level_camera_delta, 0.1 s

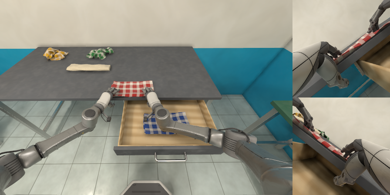R 2 602 532, -21 74 64, -23 -67 70, 81, tips 12 8 134, 25 112 135, 6 97 135, -11 94 131. L -212 603 530, 20 75 63, -22 66 -72, 81, tips 12 -8 133, 25 -112 135, 7 -98 135, -11 -95 131. Base. Head 0 48. Camera 1387, 0 75 67, 100 0 0

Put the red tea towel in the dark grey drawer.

R499500498502500501494t501504500i500500500m500495500r500496500 L501499498503500499494t501496500i500500501m500504500r500505500 B500500500 E499500
